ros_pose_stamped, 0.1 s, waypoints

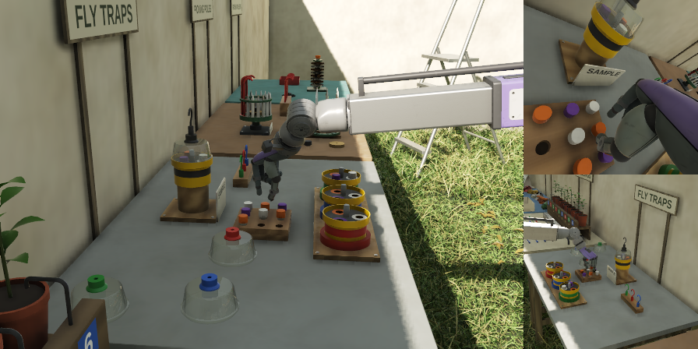R 862 -173 79, 0 -1 -100, 64 -76 0, 14, tips 15 24 121, 15 70 123, 6 36 87, -8 32 79, -18 32 70. Base. Camera 821 1067 521, 4 -95 -30, -100 -4 0
pose: {position: {x: 0.8616, y: -0.1728, z: 0.0792}, orientation: {x: 0.939, y: 0.343, z: -0.002, w: 0.002}}
gripper: {position: 0.0141}
thumb: {thumb_x: 0.0153, thumb_y: 0.0243, thumb_z: 0.1214}
index: {index_x: 0.0149, index_y: 0.0705, index_z: 0.1230}
middle: {middle_x: 0.0062, middle_y: 0.0363, middle_z: 0.0869}
ring: {ring_x: -0.0084, ring_y: 0.0316, ring_z: 0.0786}
little: {little_x: -0.0180, little_y: 0.0321, little_z: 0.0704}
base: {forward: 0.0000, left: 0.0000, turn_left: 0.000}

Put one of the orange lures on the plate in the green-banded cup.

pose: {position: {x: 0.8615, y: -0.1725, z: 0.0790}, orientation: {x: 0.942, y: 0.337, z: 0.001, w: 0.000}}
gripper: {position: 0.0137}
thumb: {thumb_x: 0.0149, thumb_y: 0.0241, thumb_z: 0.1218}
index: {index_x: 0.0145, index_y: 0.0707, index_z: 0.1230}
middle: {middle_x: 0.0067, middle_y: 0.0361, middle_z: 0.0871}
ring: {ring_x: -0.0091, ring_y: 0.0311, ring_z: 0.0774}
little: {little_x: -0.0176, little_y: 0.0325, little_z: 0.0710}
base: {forward: -0.0001, left: -0.0031, turn_left: 0.000}
